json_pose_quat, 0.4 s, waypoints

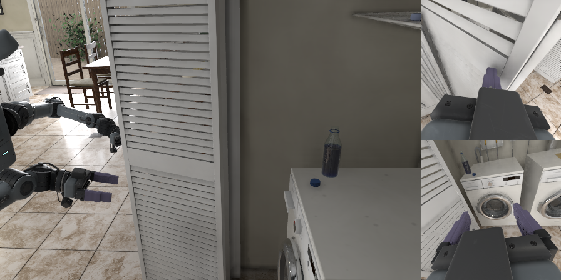R 571 -221 980, 97 6 -24, 6 -100 0, 94. L 533 286 894, 77 -58 -26, -60 -80 0, 0. Base. Camera 889 -1107 1502, -1 92 -39, 100 0 -4
{"right": {"position": [0.571, -0.221, 0.980], "rotation": [0.017, -0.786, -0.024, -0.617], "gripper": 0.094}, "left": {"position": [0.533, 0.286, 0.894], "rotation": [0.194, 0.752, -0.251, 0.577], "gripper": 0.000}, "base": [0.000, 0.000, 0.000]}

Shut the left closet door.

{"right": {"position": [0.569, -0.219, 0.979], "rotation": [0.018, -0.787, -0.024, -0.617]}, "left": {"position": [0.552, 0.217, 0.893], "rotation": [0.181, 0.758, -0.236, 0.581]}, "base": [0.000, 0.000, 0.001]}
